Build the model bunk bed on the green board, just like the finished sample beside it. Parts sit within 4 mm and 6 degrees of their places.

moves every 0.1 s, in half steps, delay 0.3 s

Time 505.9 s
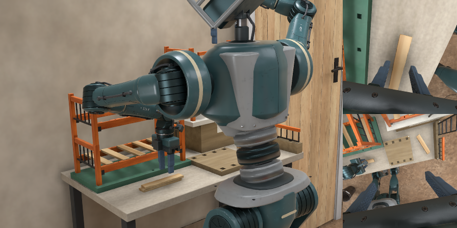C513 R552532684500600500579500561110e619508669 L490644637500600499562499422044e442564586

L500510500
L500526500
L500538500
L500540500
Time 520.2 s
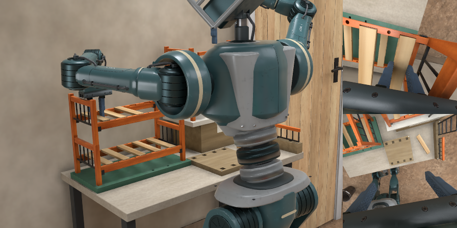C513 R552532684500600500579500561110e619508669 L429594646500600501422500438029e431542571

R500498500500510500500 L500502500500500500511
R500496500500520500500 L500496500
R500494502500528500500 L502474500
R503494503500534500500 L507448496
R503496503500536500500 L535442482
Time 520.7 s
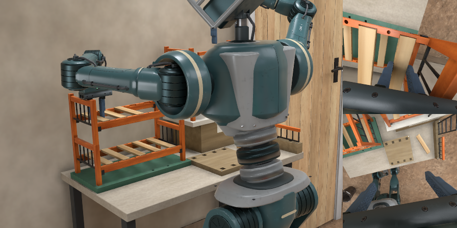C513 R552532684500600500582500557110e619508669 L429595646500600501422500438039e431542571

R503498505500536500500 L563448462
R504498507500538500500 L566460437e483476450
R506498509500538500460 L550470416e479478431
R506500511500536500460e505494493 L514480403
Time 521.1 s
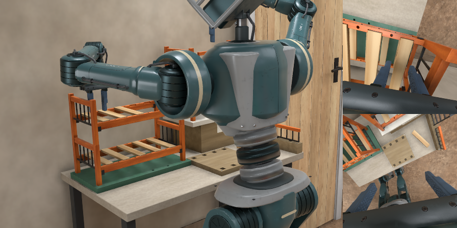C513 R553531685500600500595500531110e619507668 L436583642500600501421501438040e430537568

R509506514502536500460e507496494 L481488400498500500500
R510512518502536498460e508502498 L452500408
R513520524500536500460e511508502 L436512422
R517530531500536500463e515514503 L440522441
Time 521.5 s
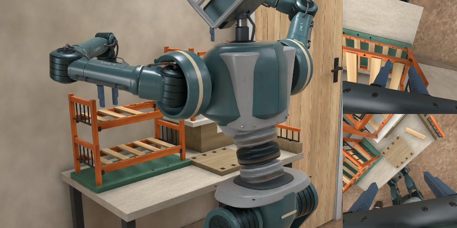C513 R554531687500600500600500506095e620506667 L442578625500600501421500438040e426535550

R520538535500536500500 L457526460
R522546538500536500500 L477518480
R523552540500536500500 L492506493
R522556536500536500500
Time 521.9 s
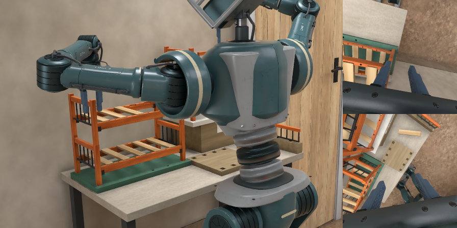C513 R558538694500600500597500474054e623509668 L429582608500600501421500438040e424538535

R519556533500536500500
R516556527502536500500
R515556523502536500500e515518501
R515558521500536500500e514518499
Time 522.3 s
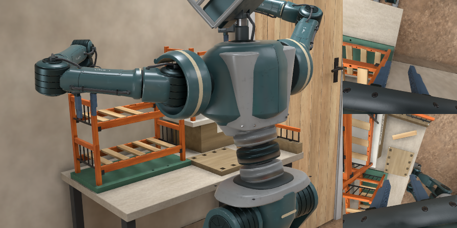C513 R563550702500600500586500449044e627515669 L428583607500600500421500438040e424538534

R514558519500536500500
R514560517500536500500e514534507
R516562517500536500500e514538507
R516566519500536500500e513536505
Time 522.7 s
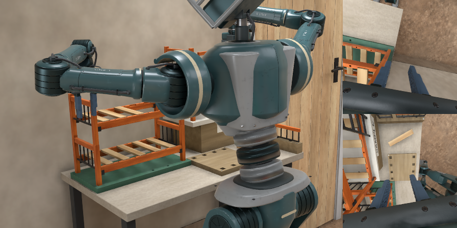C513 R565561706500600500571500429044e630520670 L428583607500600500421500438040e424539534

R518570519502536500500e511538506
R518574519502536500500e513538503
R518578519500536500500e511542504
R521578520500536500500
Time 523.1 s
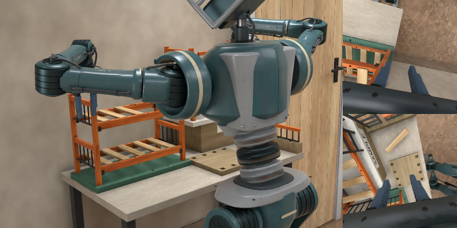C513 R569575710500600500549500413044e632528671 L428583608500600500421500438040e424538534

R523582520500536500500
R523586520500536500500
R523588520502536502500
R523590520502536502500
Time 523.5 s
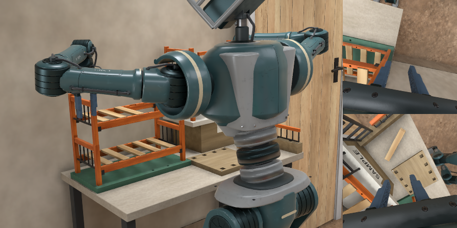C513 R574595715501600500519500402044e634536672 L428583607500600500421500438040e424539534

R523590520500536500500
R523590520500536500500e492534510
R522592518502536500500
R522594516502536500500
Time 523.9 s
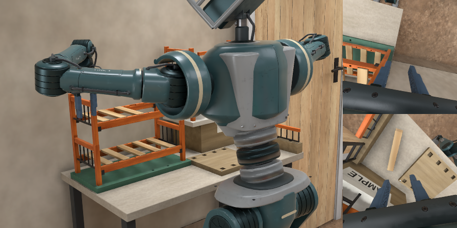C513 R579615720501600500491500400044e634541673 L428583607500600500421500438040e424539534

R515592515502536500500 L500500500
R510578510500530502500
R505558505500522502500
R502530502
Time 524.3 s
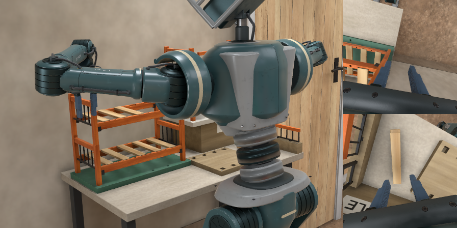C513 R583636723501600500464501407044e630547675 L428583608500600500421500438040e424539534

R500510500
R500500500500500500500
hold
R500502500
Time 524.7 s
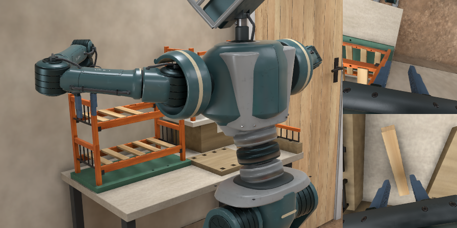C513 R584644724500600500455500411044e628550677 L428583608500600500421500438040e424538534

R500516500502500500500
R502532500
R502538500
R500536500
R500522500
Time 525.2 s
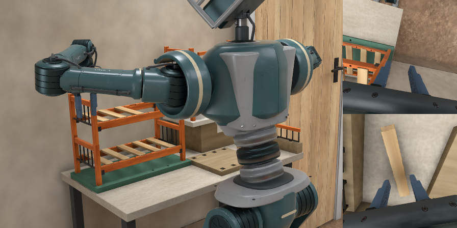C513 R584647724501600501455501411044e627551677 L428583608500600500421500438040e424538534

hold
hold
R500498500500500500474
hold
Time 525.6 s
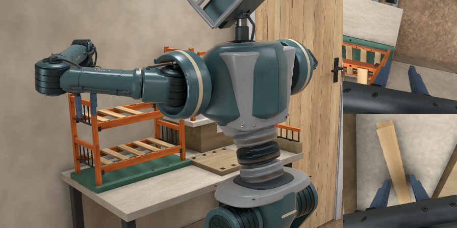C513 R584652724500600501455501411044e625553678 L428583608500600500421500438040e424538534

R500500500
hold
hold
hold
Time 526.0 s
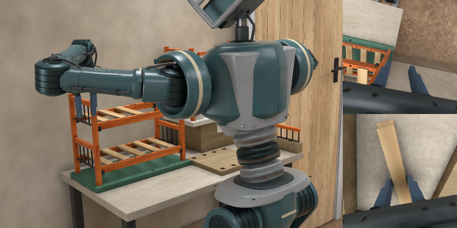C513 R584652724500600501455501411029e625553678 L428583608500600500421500438040e424538534

R500498498
R497478497500502500500
R492456493500504500500
R475436481500506500500
R458422468500506500500
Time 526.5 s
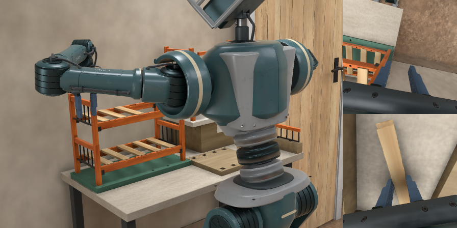C513 R584650724501600501455501411029e626553677 L428583608500600500421500438040e424539534

R449416460500504498500
R448416456498504498500
R446416456498504500500
R446416456498504500500
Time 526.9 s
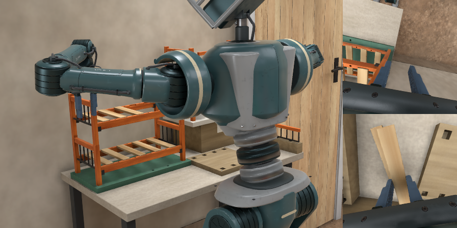C513 R575632716501600501451502413029e630547675 L428583608500600500421500438040e424538534

R446416456
R444418457500504500500
R442418457500504500500
R440420460498506498500
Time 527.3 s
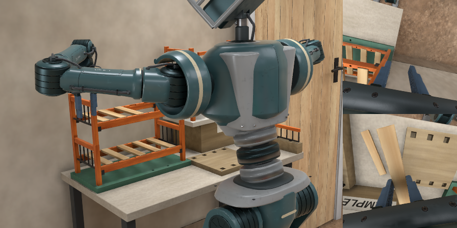C513 R565615708501600501448501414029e630543675 L428583608500600500421500438040e424538534

R436420460498508498500e456462515
R435420463500508500500e450460515
R433422465500510500500e447456511
R430424468498512500500e439458511
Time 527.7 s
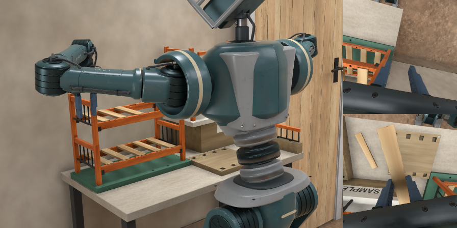C513 R551597699501600501444501417029e623536678 L428583608500600500421500438040e424539534

R425426473500514500500
R421430476500516500500
R414436479500516500500
R408444481500516502500
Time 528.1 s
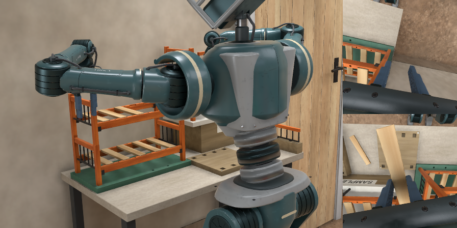C513 R533578691501600501436501423029e609527681 L428583608500600500421500438040e424539534

R403458484500514502500
R397472487500510500500
R394496492500506500500
R395518498e397502479
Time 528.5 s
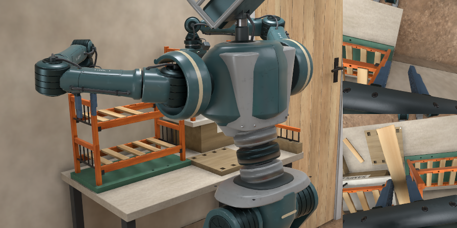C513 R513567687501600501427501431029e589520680 L428583608500600500421500438040e424539534

R402540513502502502500
R414556530502504502500
R439572548500506502500
R457580556500506502500
